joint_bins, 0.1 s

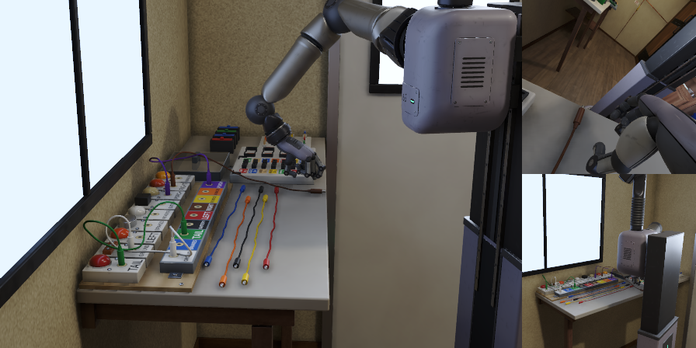R joints 138 74 -5 99 -63 -75 -143, 230 -404 39, -10 -14 -99, -84 55 0, 25, tips 13 14 90, 13 66 91, 5 36 62, -8 34 55. Torso joints 829. Base. Camera 586 1248 543, -14 -95 -28, -99 15 0

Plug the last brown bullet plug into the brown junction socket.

118 129 135 119 136 125 133 52 128 129 128 129 123 128 128 128 128 128 128 128 128 128 128 128
